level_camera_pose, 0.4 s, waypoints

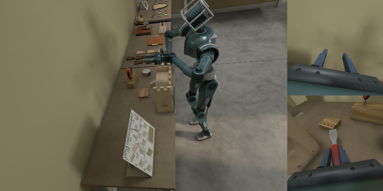R -72 1318 1646, -65 56 -52, -62 1 79, 25. L -134 864 1333, -99 -6 9, 9 0 100, 50. Base. Camera 1386, -12 68 72, 99 17 0
R482830662435556448438501579025 L466716583401494509509500600050 B500500500

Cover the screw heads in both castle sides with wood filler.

R479822670443572461447504585000 L467716583
